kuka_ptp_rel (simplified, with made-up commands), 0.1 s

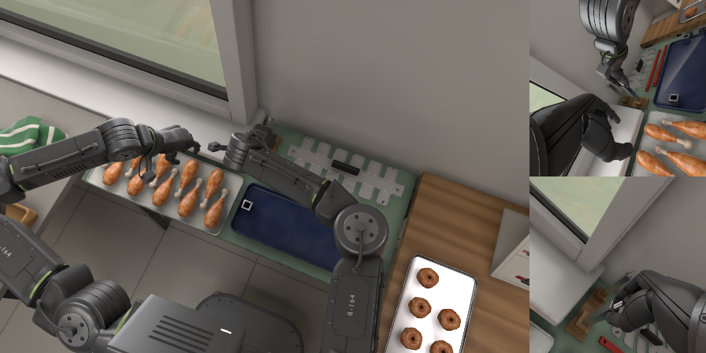R joints 91 -3 -101 76 56 -75 87, 561 126 904, 0 0 -100, 100 0 0, 5, tips 13 26 104, 14 50 106, 6 37 56, -8 34 50, -17 33 46. L joints 121 81 -120 126 87 -51 12, 446 262 968, 0 0 -100, -82 57 0, 22, tips 13 -15 104, 13 -64 105, 5 -37 63, -8 -34 56, -18 -33 50. Torso joints 671. Base. Camera 172 -74 1839, 32 15 -93, 39 -92 -2

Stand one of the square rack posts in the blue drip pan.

R: PTP_REL {A1 0.20, A2 0.04, A3 0.12, A4 0.05, A5 0.18, A6 -0.10, A7 -0.11}
R: GRIP(0.0)
L: GRIP(20.6)
L: SET_thumb({thumb_x -0.1, thumb_y -2.3, thumb_z 0.0})
L: SET_index({index_x 0.0, index_y 2.2, index_z 0.0})
